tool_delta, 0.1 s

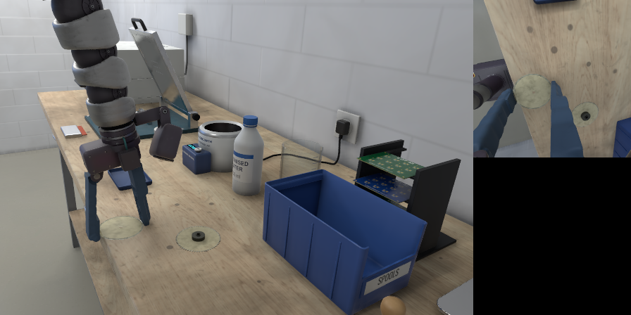R -180 404 658, 14 99 8, 84 -16 51, 85. Camera 416, 2 37 93, 100 -4 0

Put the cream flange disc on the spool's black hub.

R500502495500500499495
